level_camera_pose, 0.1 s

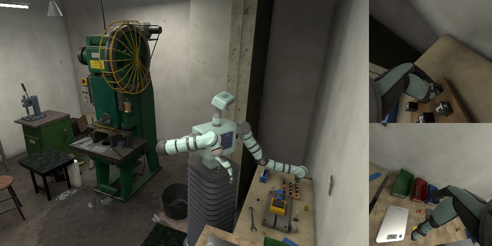R 211 710 1041, 0 100 0, 55 -1 -84, 81, tips 13 -10 103, 18 89 104, 3 90 105. L 921 1175 1613, 0 100 0, -26 0 -97, 4, tips 13 -28 104, 13 -52 105, 5 -37 60. Base. Camera 2083, 0 37 93, 100 0 0
R553677510500600500555499416081t500500500i500500500m500500500 L730794653500600500474500403004t500500500i500500500m500500500 B500500500

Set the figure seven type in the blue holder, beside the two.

L730791653500600500474500403000t501489497i502511496m500500498
